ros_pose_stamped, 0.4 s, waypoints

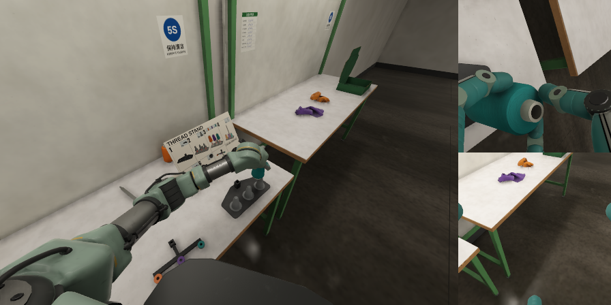R 461 -473 490, 94 -3 -34, -20 -86 -47, 142, tips 0 -82 147, 71 41 147, -71 41 147. L 697 24 199, 73 -18 -66, 64 -16 75, 35, tips 0 13 144, 30 -16 146, -26 -15 146. Base. Head 15 40. Camera 107 19 724, 73 20 -65, 26 -97 0
right_pose: {position: {x: 0.4613, y: -0.4729, z: 0.4904}, orientation: {x: -0.788, y: 0.227, z: -0.556, w: 0.139}}
right_gripper: {position: 0.1421}
right_thumb: {thumb_x: 0.0000, thumb_y: -0.0819, thumb_z: 0.1467}
right_index: {index_x: 0.0707, index_y: 0.0408, index_z: 0.1467}
right_middle: {middle_x: -0.0707, middle_y: 0.0408, middle_z: 0.1467}
left_pose: {position: {x: 0.6974, y: 0.0237, z: 0.1988}, orientation: {x: 0.718, y: 0.560, z: 0.256, w: 0.326}}
left_gripper: {position: 0.0350}
left_thumb: {thumb_x: 0.0000, thumb_y: 0.0131, thumb_z: 0.1443}
left_index: {index_x: 0.0295, index_y: -0.0155, index_z: 0.1457}
left_middle: {middle_x: -0.0264, middle_y: -0.0145, middle_z: 0.1458}
base: {forward: 0.0000, left: 0.0000, turn_left: 0.000}
head: {pan: 0.259, tilt: 0.704}

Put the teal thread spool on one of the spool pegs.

right_pose: {position: {x: 0.4612, y: -0.4727, z: 0.4906}, orientation: {x: -0.788, y: 0.227, z: -0.556, w: 0.139}}
right_thumb: {thumb_x: 0.0000, thumb_y: -0.0818, thumb_z: 0.1467}
left_pose: {position: {x: 0.7024, y: 0.0080, z: 0.1992}, orientation: {x: 0.722, y: 0.553, z: 0.255, w: 0.328}}
left_gripper: {position: 0.0201}
left_thumb: {thumb_x: 0.0010, thumb_y: 0.0132, thumb_z: 0.1445}
left_index: {index_x: 0.0095, index_y: -0.0125, index_z: 0.1387}
left_middle: {middle_x: -0.0074, middle_y: -0.0126, middle_z: 0.1398}
base: {forward: 0.0000, left: 0.0001, turn_left: 0.000}
